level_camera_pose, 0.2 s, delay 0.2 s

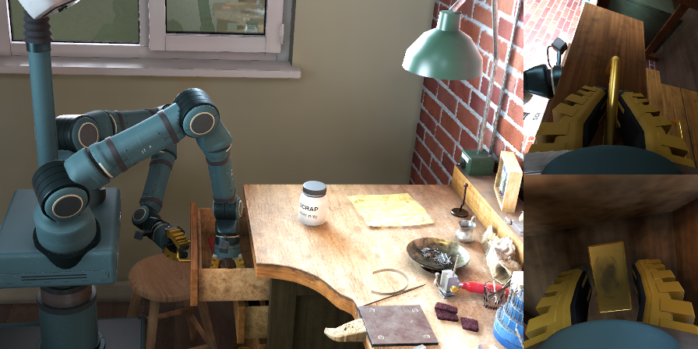R -47 1059 1664, 3 94 -34, -100 0 -9, 43. L -182 1035 1765, 63 8 -77, -14 99 -1, 7. Camera 1075, 2 41 91, 100 -5 0
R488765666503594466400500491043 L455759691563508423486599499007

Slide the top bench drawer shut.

R488755666503594466400500491042 L455759691563508423486599498000
